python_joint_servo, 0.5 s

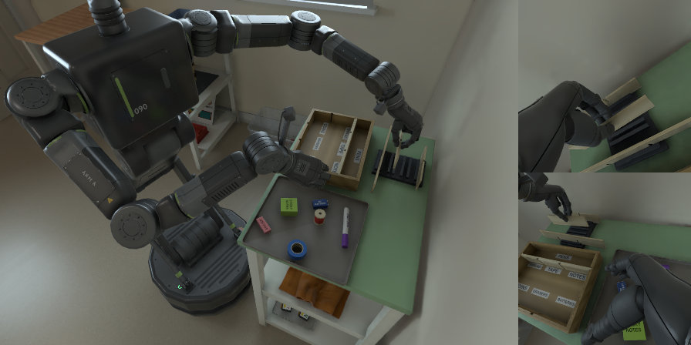R joints 55 1 -60 86 -125 67 -116, 422 206 966, -44 56 -70, 89 37 -26, 96, tips 15 -12 123, 21 106 124, 4 106 125, -13 107 122, -28 104 102. L joints 69 65 -77 75 61 -50 37, 565 505 910, 0 0 -100, -95 -32 0, 0, tips 16 -40 125, 22 -55 124, 5 -55 126, -10 -40 66, -21 -39 59. Torso joints 328. Base. Camera 739 -277 1565, -48 46 -74, 73 68 -5
right.servo_j([0.968, 0.026, -1.042, 1.503, -2.178, 1.168, -2.024])
right.gripper.move(0.096)
right.move_thumb(0.015, -0.012, 0.123)
right.move_index(0.021, 0.106, 0.124)
right.move_middle(0.004, 0.106, 0.125)
right.move_ring(-0.013, 0.107, 0.122)
right.move_little(-0.028, 0.104, 0.102)
left.servo_j([1.209, 1.135, -1.337, 1.308, 1.066, -0.871, 0.648])
left.gripper.move(0.000)
left.move_thumb(0.016, -0.040, 0.125)
left.move_index(0.022, -0.055, 0.124)
left.move_middle(0.005, -0.055, 0.126)
left.move_ring(-0.010, -0.040, 0.066)
left.move_little(-0.021, -0.039, 0.059)
torso.move(0.328)
base.move(0.000, 0.000, 0.000)

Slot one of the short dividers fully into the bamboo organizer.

left.servo_j([1.179, 1.194, -1.329, 1.633, 0.784, -1.246, 1.315])
left.move_thumb(0.016, -0.052, 0.120)
left.move_index(0.021, -0.048, 0.121)
left.move_middle(0.004, -0.050, 0.124)
